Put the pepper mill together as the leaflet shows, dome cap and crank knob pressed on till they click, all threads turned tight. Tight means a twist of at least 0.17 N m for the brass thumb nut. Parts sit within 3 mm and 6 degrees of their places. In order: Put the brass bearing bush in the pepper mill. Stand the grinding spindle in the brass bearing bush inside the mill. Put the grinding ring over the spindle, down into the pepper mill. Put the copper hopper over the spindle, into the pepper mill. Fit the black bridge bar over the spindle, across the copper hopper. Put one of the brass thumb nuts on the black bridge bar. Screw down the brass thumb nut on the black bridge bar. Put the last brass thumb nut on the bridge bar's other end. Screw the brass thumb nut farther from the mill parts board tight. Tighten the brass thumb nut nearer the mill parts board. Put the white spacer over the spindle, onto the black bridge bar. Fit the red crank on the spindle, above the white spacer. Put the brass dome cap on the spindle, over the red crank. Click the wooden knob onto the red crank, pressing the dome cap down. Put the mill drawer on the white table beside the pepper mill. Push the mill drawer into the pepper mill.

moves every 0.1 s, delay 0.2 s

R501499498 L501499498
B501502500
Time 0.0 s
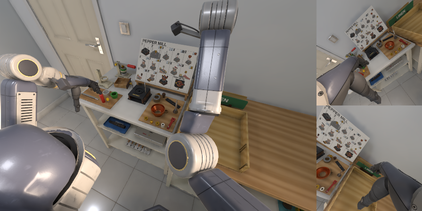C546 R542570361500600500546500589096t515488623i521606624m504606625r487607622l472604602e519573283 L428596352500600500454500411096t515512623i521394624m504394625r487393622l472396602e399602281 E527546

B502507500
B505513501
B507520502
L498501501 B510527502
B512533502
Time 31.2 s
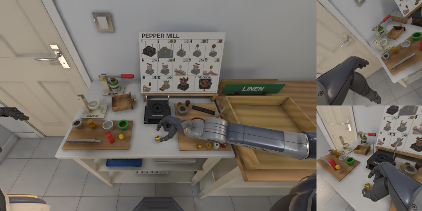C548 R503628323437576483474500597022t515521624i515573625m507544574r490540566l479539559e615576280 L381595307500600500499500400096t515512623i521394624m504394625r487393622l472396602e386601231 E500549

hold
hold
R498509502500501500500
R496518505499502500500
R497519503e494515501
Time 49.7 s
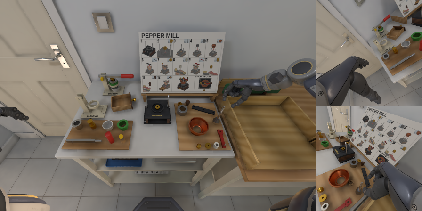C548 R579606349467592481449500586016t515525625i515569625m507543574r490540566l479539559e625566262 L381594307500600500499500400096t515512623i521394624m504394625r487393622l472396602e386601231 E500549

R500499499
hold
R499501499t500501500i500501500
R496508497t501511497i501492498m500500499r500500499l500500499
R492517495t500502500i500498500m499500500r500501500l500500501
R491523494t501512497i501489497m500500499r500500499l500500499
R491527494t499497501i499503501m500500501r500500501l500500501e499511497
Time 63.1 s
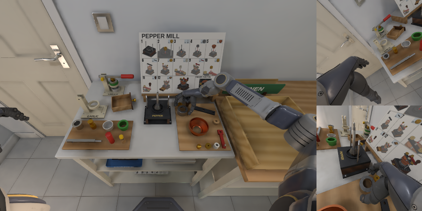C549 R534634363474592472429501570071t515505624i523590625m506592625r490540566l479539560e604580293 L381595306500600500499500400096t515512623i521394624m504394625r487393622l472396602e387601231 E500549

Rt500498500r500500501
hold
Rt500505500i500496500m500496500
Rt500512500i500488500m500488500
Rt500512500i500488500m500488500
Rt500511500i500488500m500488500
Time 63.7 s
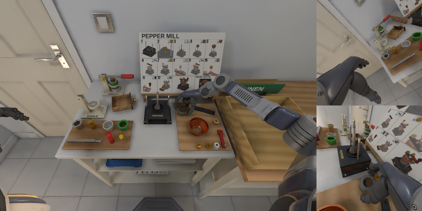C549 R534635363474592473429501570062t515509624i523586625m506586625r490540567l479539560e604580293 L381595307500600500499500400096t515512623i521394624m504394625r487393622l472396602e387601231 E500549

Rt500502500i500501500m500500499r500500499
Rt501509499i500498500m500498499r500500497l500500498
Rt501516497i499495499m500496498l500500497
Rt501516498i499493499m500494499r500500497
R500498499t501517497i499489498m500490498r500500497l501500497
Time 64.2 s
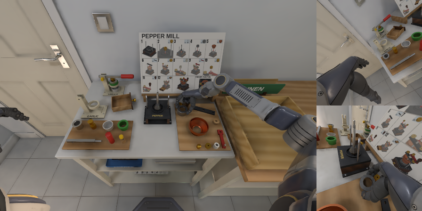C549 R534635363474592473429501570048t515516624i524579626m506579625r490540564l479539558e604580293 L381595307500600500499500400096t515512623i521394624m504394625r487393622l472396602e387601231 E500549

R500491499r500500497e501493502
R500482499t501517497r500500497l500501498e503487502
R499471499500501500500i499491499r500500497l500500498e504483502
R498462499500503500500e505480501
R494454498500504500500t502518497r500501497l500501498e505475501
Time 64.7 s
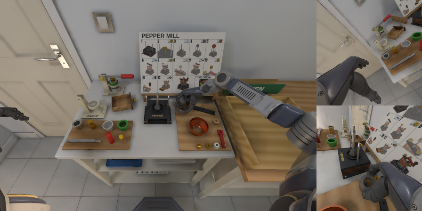C549 R533628363474592473429501571047t515516624i523578625m506578625r490540560l479540554e605575293 L381595306500600500499500400096t515512623i521394624m504394625r487393622l472396602e386601231 E500549

R490450498500505500500e503473502
R484451497500507501500e501470503
R478453497500508501500r500501499l500501499e498468506
R472457496500509500500e493466507
R467461495500511500500e489467509
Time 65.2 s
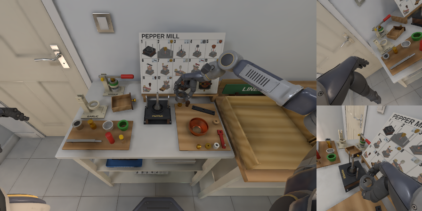C549 R526603363470592476438500578047t515516624i523578625m506578625r490541557l478541552e607560295 L381595306500600500499500400096t515512623i521394624m504394625r487393622l472396602e387601231 E500549

R461467495500512500500r499502499e484464510
R458474495500513500500
R462487494499514500500
R470498496500513501500
R484510497500508501500e488489505
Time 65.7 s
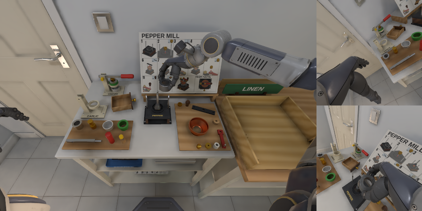C549 R505588361467593483458501591047t515516624i523578625m506578625r490543556l478542551e598540300 L381595306500600500499500400096t515512623i521394624m504394625r487393622l472396602e387601231 E500549

R496519498500504501500
R502525499
R502529499
R501530499500500500500e498512505
R501531498e497511505
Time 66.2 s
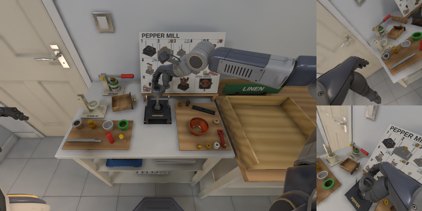C549 R500599361464592486465501594047t515516624i523578625m506578625r490543556l478542551e595541302 L381594306500600500499500400096t515512623i521394624m504394625r487393622l472396602e386601231 E500549

R501530498e498514505
R501529499e497514505
R501524499
R501518499
R501508499
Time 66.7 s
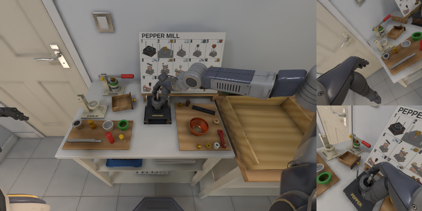C549 R500615361465592486465501594047t515516624i523578625m506578625r490543556l478542551e594548305 L381594306500600500499500400096t515512623i521394624m504394625r487393622l472396602e387601231 E500549

hold
hold
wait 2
R502500499
R502502498500500501500
R502503498
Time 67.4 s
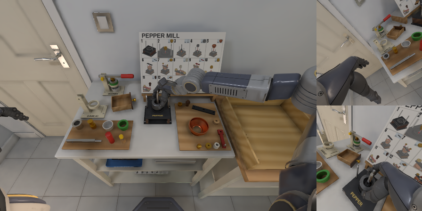C549 R501618361465592486465501594047t515516624i523578625m506578625r490543556l478542551e594549305 L381594306500600500499500400096t515512623i521394624m504394625r487393622l472396602e387601231 E500549

R502503499
R502504499
R501504499
R501504499
hold
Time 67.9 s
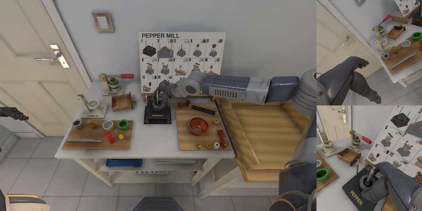C549 R501621361464592486465501594047t515516624i523578625m506578625r490543556l478542551e594551305 L381594306500600500499500400096t515512623i521394624m504394625r487393622l472396602e386601231 E500549

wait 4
R501499498
hold
hold
hold
Rt503529493i499485497m500486496r500500501e501507500
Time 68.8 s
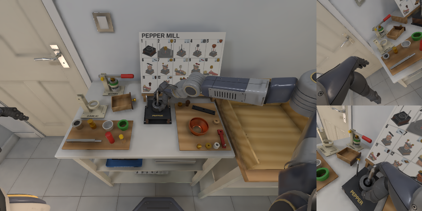C549 R501622360464592486465501594047t515516624i523578625m506578625r490543556l478542551e594552305 L381594306500600500499500400096t515512623i521394624m504394625r487393622l472396602e387601231 E500549

Rt504541486i498478495m499479494e506525498
R501499499t504542486e507537496
Rt504542485i498477494m500478493r500500499e504541495
Rt504542485i498477495e503541493
Re498541493
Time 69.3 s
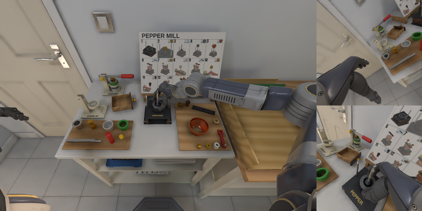C549 R501622360464592486465501594046t515517624i523577625m506578625r490543557l478542551e597565303 L381594306500600500499500400096t515512623i521394624m504394625r487393622l472396602e387601231 E500549

Re495542492
Re492540492
R501499499e489538491
R501500499t503537489i498480496m499481495e486536491
Rt501516497i499492499m500492498e488526493
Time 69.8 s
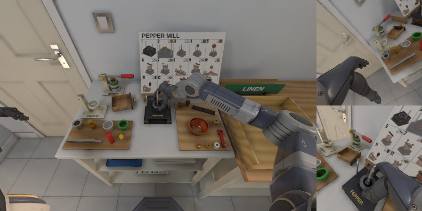C549 R501622360464592486465501594046t515517624i523577625m507578625r490543556l478542551e593588299 L381595306500600500499500400096t515512623i521394624m504394625r487393622l472396602e387601231 E500549

R501499499t500499500i500501500m500501500
Rt500498500i500502500m500502500e497506499
Rt500497500i500503500m500503500
Rt500497500i500503500m500503500
Rt500490500i500509500m500509500r500500503l500499501
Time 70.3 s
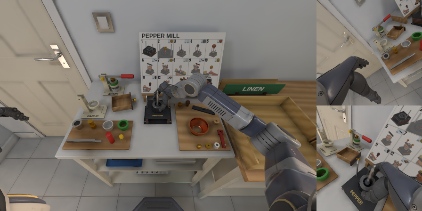C549 R501622361464592485465501594052t515514624i524580626m506581625r490543556l478542551e590595297 L381594307500600500499500400096t515512623i521394624m504394625r487393622l472396602e387601231 E500549

Rt500484500i500516500m500516500r500499504l501498505
Rt500479499i500522499m500522500r500498507l500499504
Rt500483498
Rr500501503l500500502
Rt500497499r500500502
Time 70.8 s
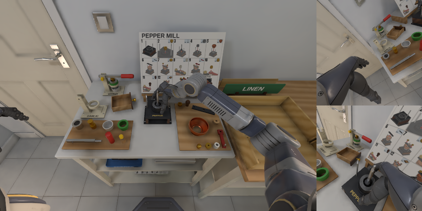C549 R501622361464592486465501594096t515491624i524605625m507604626r490541563l478540555e590595297 L381594307500600500499500400096t515512623i521394624m504394625r487393622l472396602e387601231 E500549

Rr500500502
Rl500500502
Rr500499501
hold
Rl501500501
hold
Rl501499501
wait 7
R501499499
hold
R501498499
R501491499
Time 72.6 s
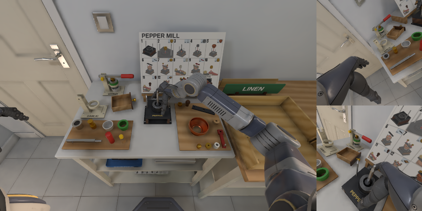C548 R501622361464592486465501594096t515488623i524604625m507606625r490540566l479539560e590595297 L381594307500600500499500400096t515512623i521394624m504394625r487393622l472396602e387601231 E500549

R501482499
R501474499
R500469499
R500467499e501481509
R501467499e501480509
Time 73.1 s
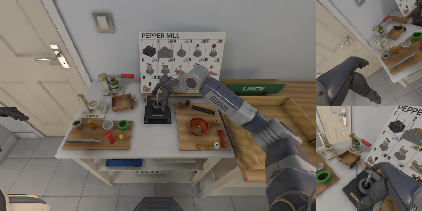C548 R501611361464592486465501594096t515488623i524604625m507606625r490540566l479539560e590590300 L381594307500600500499500400096t515512623i521394624m504394625r487393622l472396602e387601231 E500549

R501468499e500482508
R501471498e500484507
R505479496501501499500
R511488493502504496500
R523498487502506493500
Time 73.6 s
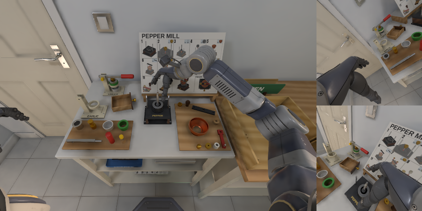C549 R502596360464592487466501594096t515488623i524604625m507606625r490540566l479539560e591581304 L381595306500600500499500400096t515512623i521394624m504394625r487393622l472396602e387601231 E500549

R536505480502508492500
R542511476502508492500e528504477
R544515475502508491500e529505474
R543519475502507491500e527507471
R542521476501507492500e524509469
